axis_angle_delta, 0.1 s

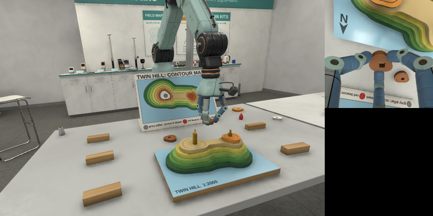R 547 -1 916, 0 0 -100, -27 -96 0, 27, tips 0 -20 146, 20 11 146, -19 11 146. Base. Camera 1024 -304 1128, -92 25 -28, 28 96 -5

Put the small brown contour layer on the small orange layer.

position: 5.2 1.1 2.1; rotation: 0.00 0.00 -1.00 7.0; gripper: 1.2; thumb: 0.0 1.5 -0.7; index: -1.9 -1.0 -1.0; middle: 1.9 -1.1 -1.1
base: 0.0 0.0 0.0
